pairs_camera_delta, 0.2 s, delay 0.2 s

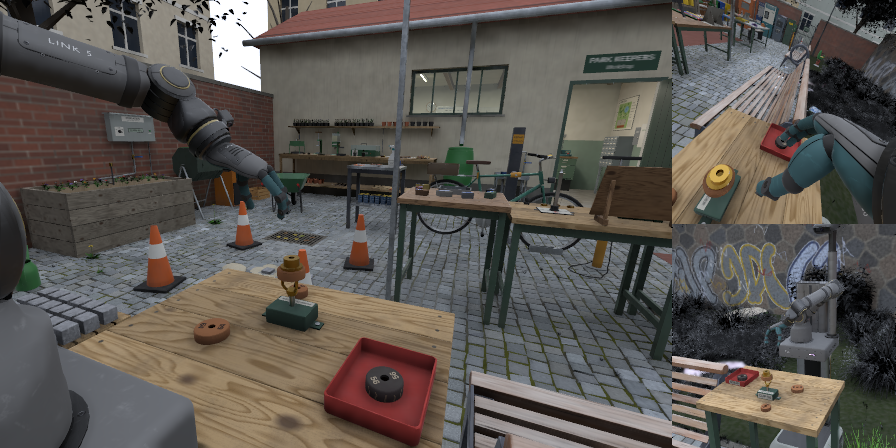R -115 -29 534, 19 80 57, 85 16 -51, 62, tips 12 2 105, 18 76 106, 3 76 106. Base. Camera 361, 2 -97 -25

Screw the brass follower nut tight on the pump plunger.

done
